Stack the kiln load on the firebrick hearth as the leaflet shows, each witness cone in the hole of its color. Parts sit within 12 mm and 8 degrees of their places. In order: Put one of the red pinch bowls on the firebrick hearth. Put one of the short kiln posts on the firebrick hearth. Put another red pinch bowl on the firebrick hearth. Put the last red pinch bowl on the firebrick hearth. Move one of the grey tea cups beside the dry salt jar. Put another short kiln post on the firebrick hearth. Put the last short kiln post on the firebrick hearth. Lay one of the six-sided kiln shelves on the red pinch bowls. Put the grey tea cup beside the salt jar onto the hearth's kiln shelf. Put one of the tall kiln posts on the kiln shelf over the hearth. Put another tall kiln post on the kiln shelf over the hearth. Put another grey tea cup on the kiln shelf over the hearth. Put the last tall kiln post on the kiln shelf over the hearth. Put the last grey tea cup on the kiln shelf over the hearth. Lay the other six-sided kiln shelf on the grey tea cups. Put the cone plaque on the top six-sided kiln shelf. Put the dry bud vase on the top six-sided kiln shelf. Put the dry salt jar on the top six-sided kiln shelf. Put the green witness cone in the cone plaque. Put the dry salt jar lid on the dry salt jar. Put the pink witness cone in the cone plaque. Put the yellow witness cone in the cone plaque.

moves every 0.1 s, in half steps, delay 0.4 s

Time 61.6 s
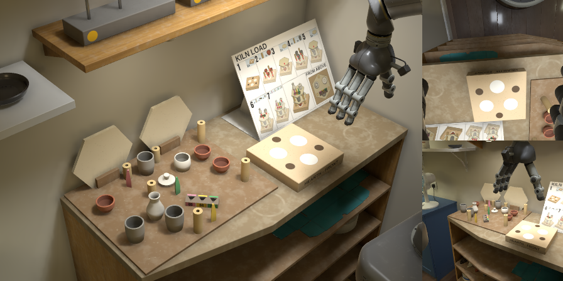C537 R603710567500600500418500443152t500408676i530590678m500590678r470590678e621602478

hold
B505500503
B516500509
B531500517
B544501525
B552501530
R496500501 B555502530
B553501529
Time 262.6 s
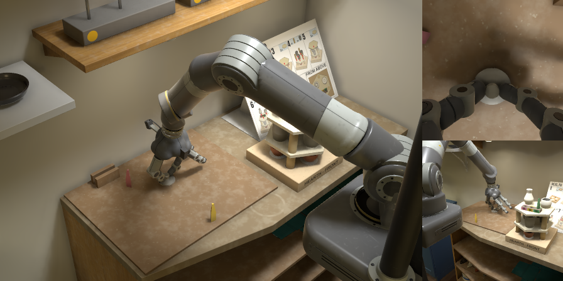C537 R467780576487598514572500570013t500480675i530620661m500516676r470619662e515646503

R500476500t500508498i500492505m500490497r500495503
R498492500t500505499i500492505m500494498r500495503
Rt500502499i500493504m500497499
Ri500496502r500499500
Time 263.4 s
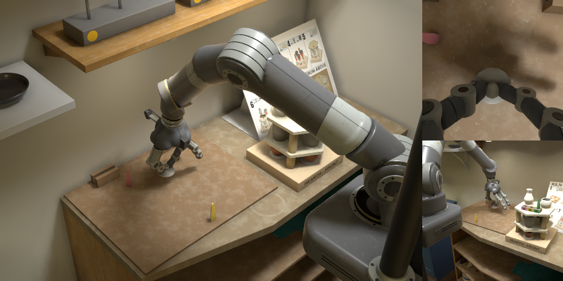C537 R467772576487598514572500570013t500480676i530601673m500517677r470605672e518642501

hold
R502476498i500501499m500495498r500501499
R506450497
R527432494m500494498r500501500
R553430489m500495499
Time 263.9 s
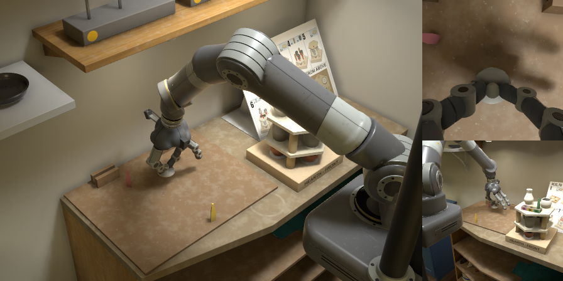C537 R467772576487598514572500570013t500481676i530604672m500517677r470603672e518642501

R577442484m500494498
R594458479t500505499i500498501m500493498r500497501
R600466478t500506498i500495503m500492497r500495502
R600468477i500493503m500490497r500494503
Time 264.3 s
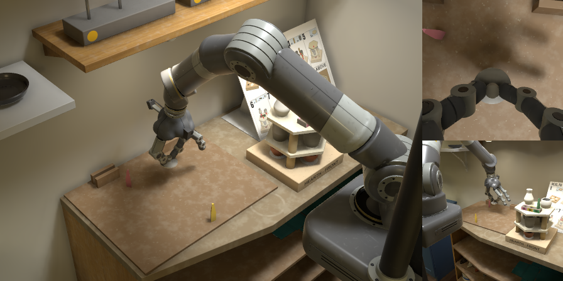C537 R473759574486598514572500570013t500481676i530605671m500517677r470605671e525632497

R602468476500502498500t500507497i500494503m500489496r500495503
R602468476t500508497i500495502m500488495r500495503
R600468478497500496500
R600468480497500496500i500498501
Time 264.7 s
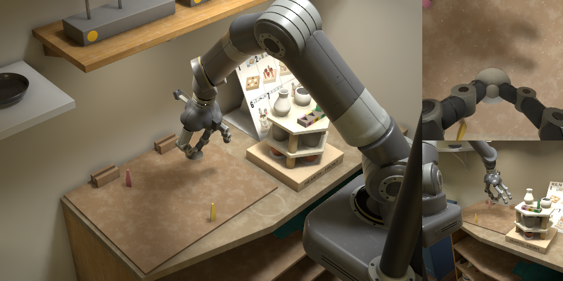C537 R494750570486598514572500570012t500481676i530600674m500516677r470600673e539618494

R601466484
R601464488
R600462497500502498500
R598458507
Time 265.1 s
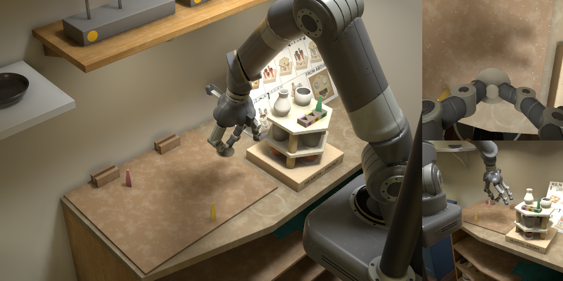C537 R516743565487598514572500569011t500481676i530596675m500516677r470596676e557607491

R595456517
R591454530
R583450545499502496500
R574448559
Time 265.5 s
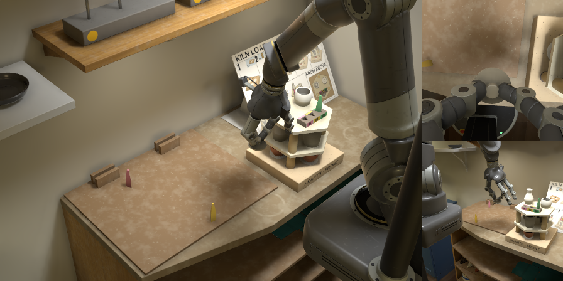C537 R538734564487598514573500569011t500481676i530595676m500516677r470595676e580600489

R562448572
R550450584499502496500
R534454590e382512522
R524458592
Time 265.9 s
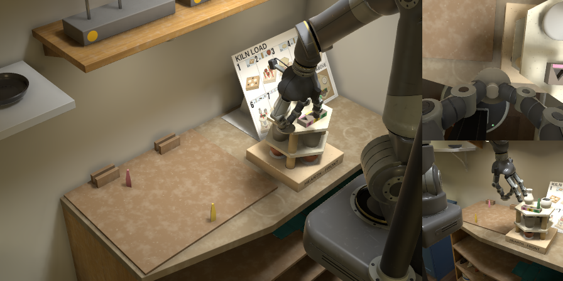C537 R556724573487598514573499568011t500481676i530595676m500516677r470595676e597599489

R523456594
R525458596
R525472596
R522492592502502500500
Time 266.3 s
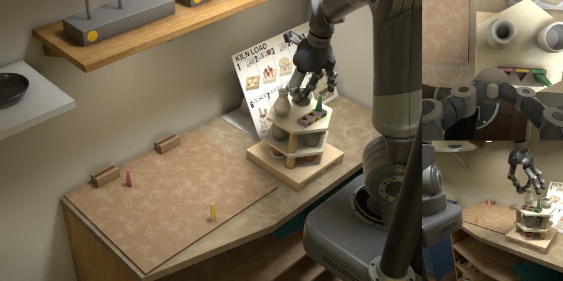C537 R565714592489598514574499568011t500481676i530595676m500516677r470595676e577601494

R515532569
R512572541
R506578517502500500500
R501562504
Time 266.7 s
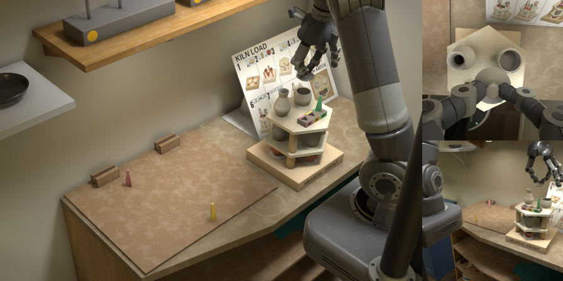C537 R570708613489599513574499567011t500481676i530595676m500516677r470595676e564609510

R497534496
R501512496
Rt500507498i500499501m500491497r500499500
Rt500504498i500499500m500495498
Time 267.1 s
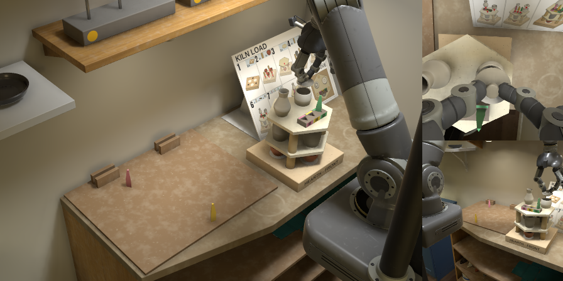C537 R571721619489599513574499567011t500481676i530595676m500516677r470595676e560614520

Rt500503499i500503499m500496499r500503498
R498504500i500506497r500507497
R498510500i500508496r500508496
R498514500498500500500i500506497m500495498r500506497
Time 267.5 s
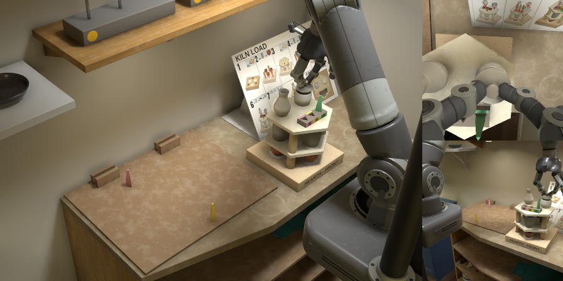C537 R571724618490598514574498567012t500481676i530595676m500516677r470594676e559615521

R500514500
R500508500
Ri500502499r500502499
hold
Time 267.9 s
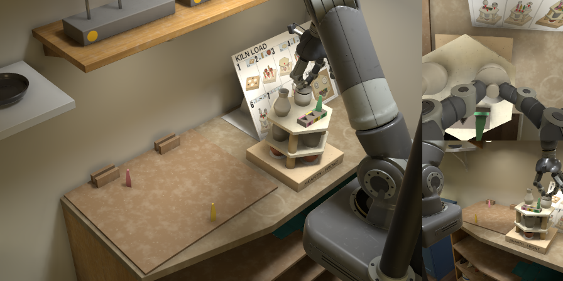C537 R571726618490598514574498567013t500481676i530601673m500517678r470601673e559616521

hold
Rt500503499
R500498500t500501500m500498500
Rt500499500i500499500m500501500r500499500
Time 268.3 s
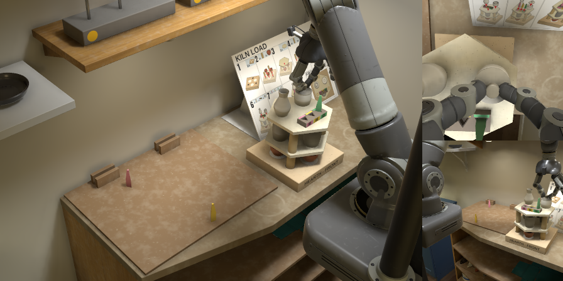C537 R571727618489599513574499567013t500481676i530604672m500517678r470604672e559616522

Rt500498500m500502500
Rt500497500m500503500
Rt500496500i500501500m500504500r500501500
Rt500494500i500509495m500506500r500509495
Ri500513492m500505500r500515490
Ri500515489r500515490
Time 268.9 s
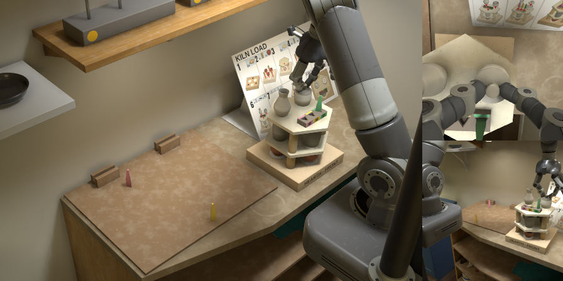C537 R571727618489599513574499567016t500479676i530603672m500518678r470603672e559616522

R500496500t500498500i500512491m500502500r500512491
R500474500i500508493
R500448500r500503497
R500420498i500501499r500504496e510482472
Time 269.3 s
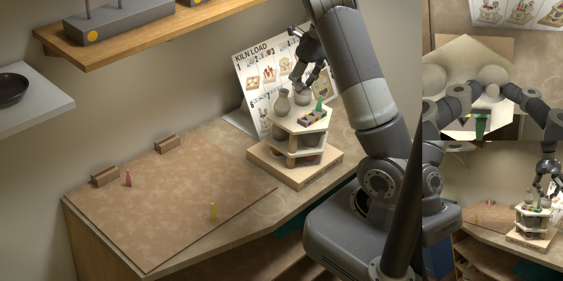C537 R571727618489599513574499567027t500474676i530614666m500524678r470614665e559616522

R499406492t500501500m500499500r500504496
R484420468500504500500t500504499i500503497m500495499r500502498
R471448437500508500500t500501500i500504497m500498500r500504497
R462490414498508500500i500504496r500503497
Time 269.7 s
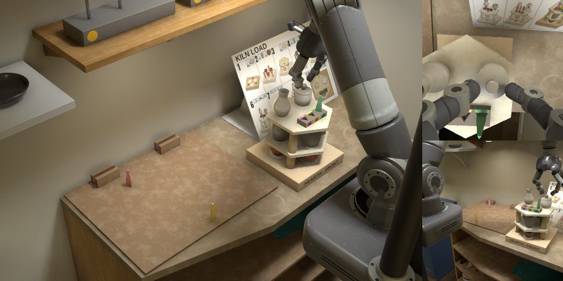C537 R571719618489599514574499567030t500472676i530620661m500525678r470621660e560614518

R459524407498510500500i500504496r500504496e553466426
R458542411498510500500i500502498r500502498e562470437
R460546413500508500500
R458546411500510500500
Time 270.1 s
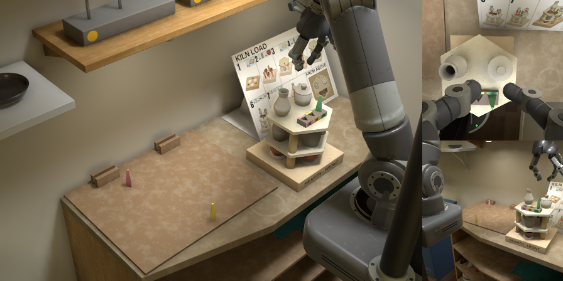C537 R568705612490598515576498565025t500474676i530621660m500523678r470621661e565608507

R452548412498510500500
R443548421498510500500
R434550428500510500500
R423550438500512500500
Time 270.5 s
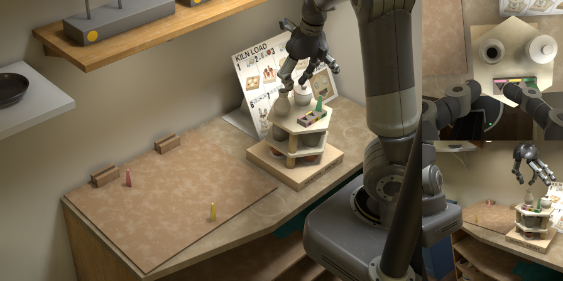C537 R558713589491598516581498558026t500474676i530625656m500523678r470625657e582600491

R416548449498512500500
R408546460498510502500
R403546471500510502500
R402544479500510502500
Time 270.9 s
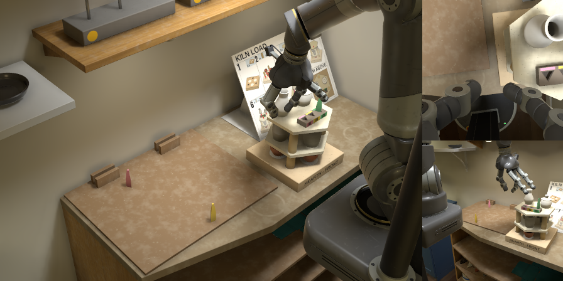C537 R545724572492598516585498552026t500474676i530625656m500523678r470625657e584600488

R401542485500508502500
R398540492500508502500
R397540498500508502500
R395538502500508502500
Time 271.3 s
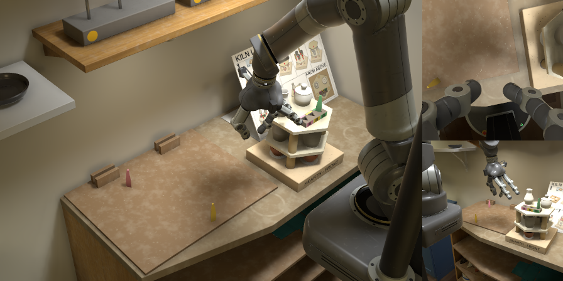C537 R525735564494598517590498544026t500474676i530625656m500523678r470625657e562605484

R396536506501508504500
R396534510501508504500
R397534512500508502500
R395534516500506502500
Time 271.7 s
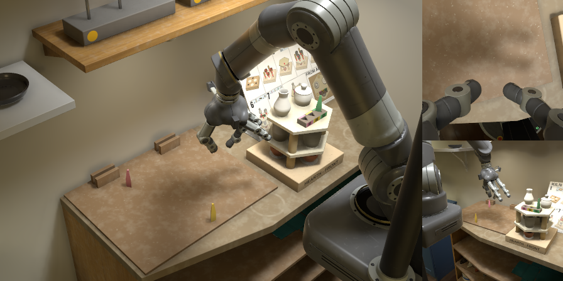C537 R502744562495598517592498538026t500474676i530625656m500523678r470625657e541615483

R393534518501506504500
R395532518501506504500
R396530520502506502500
R395530518502506502500
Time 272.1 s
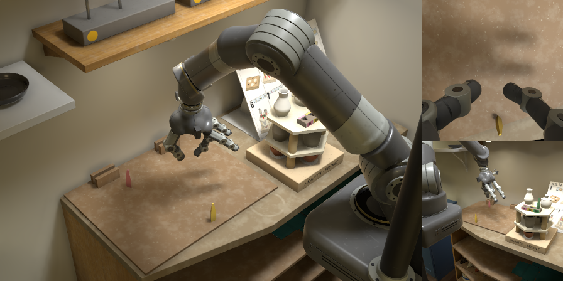C537 R479752564496598517595499532026t500474676i530625656m500523678r470625657e525630484

R399532518500506502500
R418526517501506504500
R437518514
R465506509
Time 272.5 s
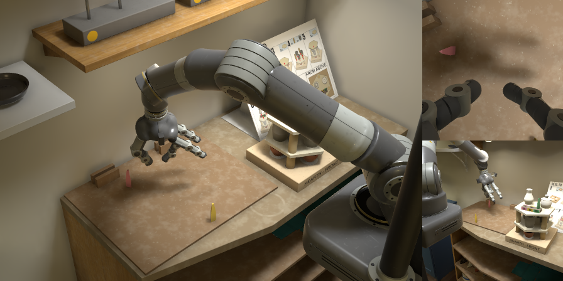C537 R456759567496598518596499527026t500474676i530625656m500523678r470625657e512647488

R488500504500500502500
hold
hold
hold
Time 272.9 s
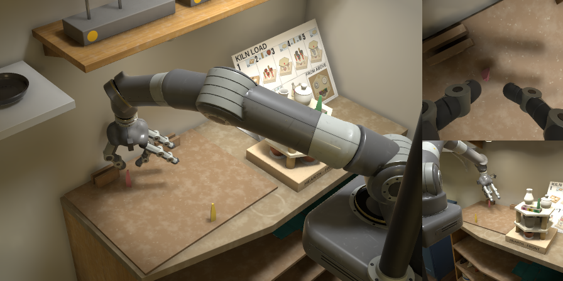C537 R441765570496598518597499524026t500474676i530625656m500523678r470625657e507658492

hold
R500518502
R500536502500502500500
R500548502
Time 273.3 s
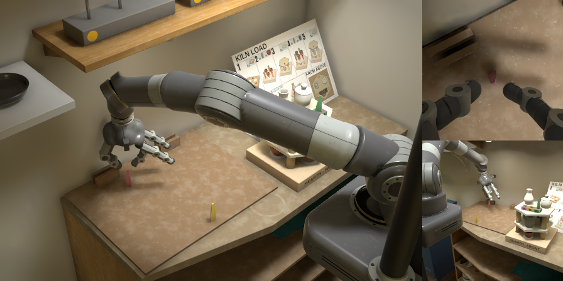C537 R439765570496598518597500524026t500474676i530625656m500523678r470625657e507659492

R498548502
R500544500
R500538500t500505500m500496500
R500524500
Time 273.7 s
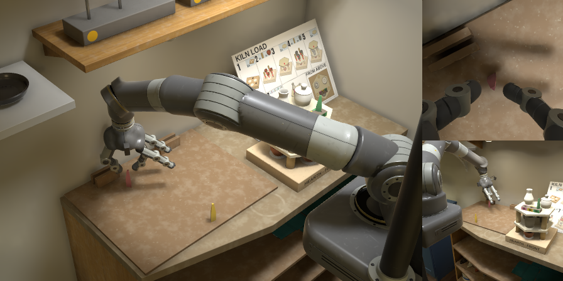C537 R439770570496598518597500523026t500474676i530625656m500523678r470625657e506662493

R500508500t500506500m500495500
R502500500t500506500m500495500
Rt500505500m500495500
Rt500502500i500499501m500499500
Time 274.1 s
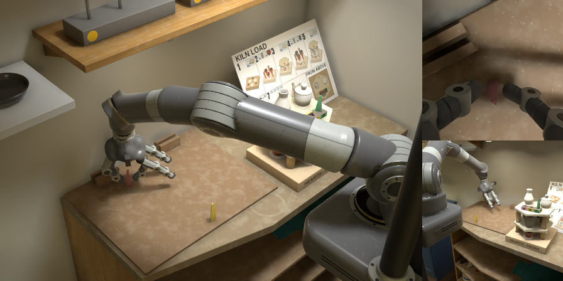C537 R439780570496598518597500523021t500477676i530625656m500521678r470625657e504668495

Rt500504498i500497503m500494497r500497503
Rt500507497i500493506m500489496r500493506
R500498500t500508496i500493506m500487495r500493506
R500488500t500508497i500492506r500492506
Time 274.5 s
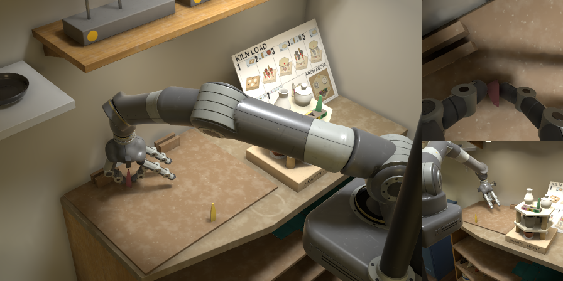C537 R439780570496598518597500523012t500481676i530625656m500517678r470625657e504668494

R500476500i500492506r500492506
R500472500i500492506r500492506
R500474500i500492505r500492505
R500484500i500492505r500492505
